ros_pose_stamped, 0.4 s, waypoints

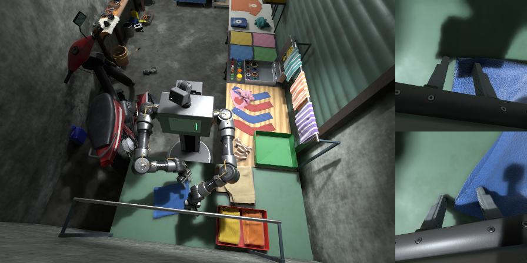R 436 43 820, 34 29 -89, 83 -53 15, 54. L 615 82 819, 25 -14 -96, 20 -96 19, 41. Base. Camera 769 123 2278, -48 -3 -88, -9 100 2
right_pose: {position: {x: 0.4356, y: 0.0428, z: 0.8200}, orientation: {x: -0.845, y: -0.482, z: -0.226, w: 0.041}}
right_gripper: {position: 0.0538}
left_pose: {position: {x: 0.6151, y: 0.0822, z: 0.8193}, orientation: {x: 0.983, y: 0.114, z: 0.116, w: 0.083}}
left_gripper: {position: 0.0414}
base: {forward: 0.0000, left: 0.0000, turn_left: 0.000}

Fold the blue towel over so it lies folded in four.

right_pose: {position: {x: 0.4421, y: 0.0383, z: 0.8170}, orientation: {x: -0.838, y: -0.489, z: -0.244, w: 0.006}}
right_gripper: {position: 0.0297}
left_pose: {position: {x: 0.6158, y: 0.0777, z: 0.8171}, orientation: {x: 0.979, y: 0.118, z: 0.116, w: 0.122}}
left_gripper: {position: 0.0261}
